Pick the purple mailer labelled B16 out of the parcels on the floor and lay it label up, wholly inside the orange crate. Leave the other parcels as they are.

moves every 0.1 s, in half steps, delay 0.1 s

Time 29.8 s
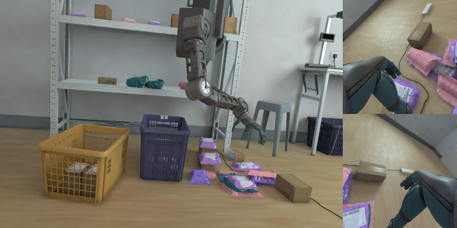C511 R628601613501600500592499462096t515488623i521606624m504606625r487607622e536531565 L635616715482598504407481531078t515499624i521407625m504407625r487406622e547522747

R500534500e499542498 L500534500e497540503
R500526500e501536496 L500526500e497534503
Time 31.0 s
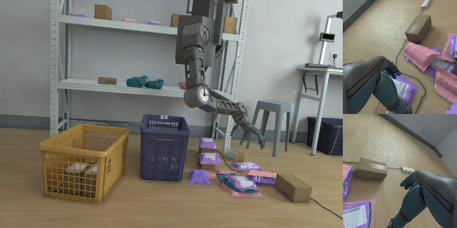C511 R627604611501600500592499462096t515488623i521606624m504606625r487607622e534537561 L633624716473596505408472528078t515499624i521407625m504407625r487406622e549531747

R486452458 L467532510507488531500
R485448454 L464536511508488533500
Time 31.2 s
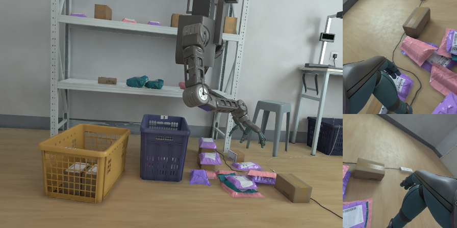C511 R626599607501600500592499462096t515488623i521606624m504606625r487607622e532535557 L630627717462592506411462524078t515499624i521407625m504407625r487406622e551532745

R484446453 L462536513508488535500
R484448453 L464534513508488533500
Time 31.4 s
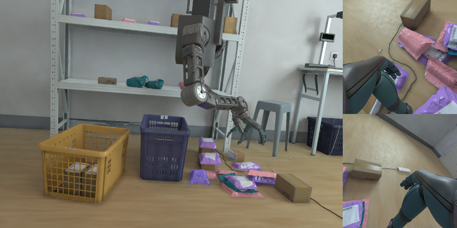C511 R624593602501600500592499462096t515488623i521606624m504606625r487607622e529533552 L625630718451587507415451519078t515499624i521407625m504407625r487406622e554534744

R486454460e486474458 L470530511507488531500
R490464467 L476526509507488531500
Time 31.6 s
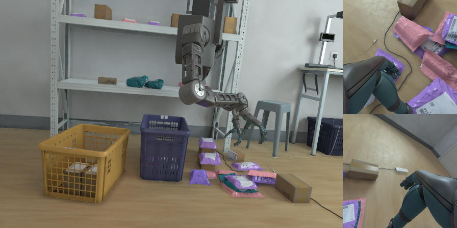C511 R622588597501600500592499462096t515488623i521606624m504606625r487607622e527530548 L621633719441580507421440514078t515499624i521407625m504407625r487406622e557535742

R493474477 L483520507508490527500
R496482485 L489512505507492523500
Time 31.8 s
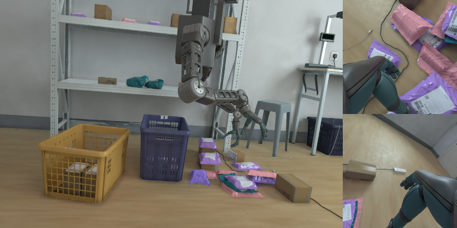C511 R621584594501600500592499462096t515488623i521606624m504606625r487607622e526528545 L618636720432573506428432509078t515499624i521407625m504407625r487406622e561537741

R498490492 L493506504504496513500
hold
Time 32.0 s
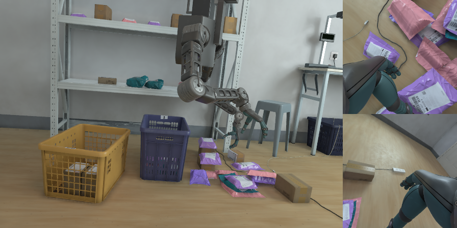C511 R621583592501600500592499462096t515488623i521606624m504606625r487607622e526527544 L617636721426567506433426505078t515499624i521407625m504407625r487406622e563538740

hold
L500500500
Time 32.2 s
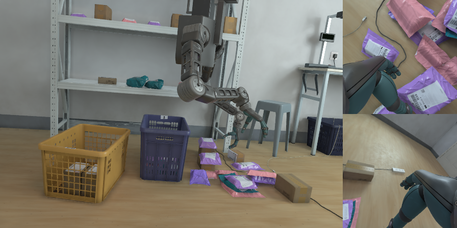C511 R621582592501600500592499462096t515488623i521606624m504606625r487607622e526527544 L617637721426567506433426505078t515499624i521407625m504407625r487406622e563538740

L499504498
L496522493499500504500
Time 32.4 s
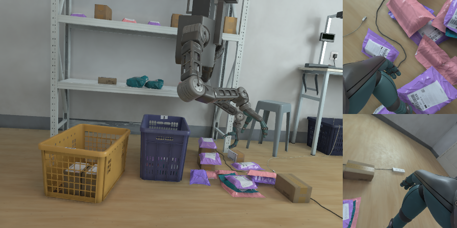C511 R620582592501600500592499462096t515488623i521606624m504606625r487607622e526527544 L617637721426567506433426505078t515499624i521407625m504407625r487406622e563538740

L490542486500498508500
L483564478500496508500
